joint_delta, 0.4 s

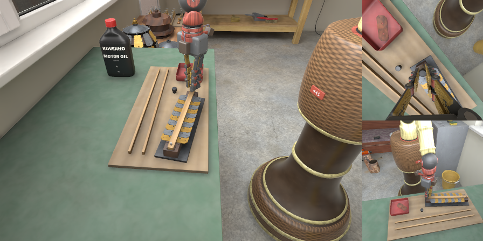R joints 15 30 36 80 0 34 -46, 616 -152 90, 0 0 -100, -51 86 0, 17. Torso joints 324. Camera 824 507 504, -18 -74 -65, -97 26 -2

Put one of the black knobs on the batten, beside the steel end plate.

R499506502498500495501483
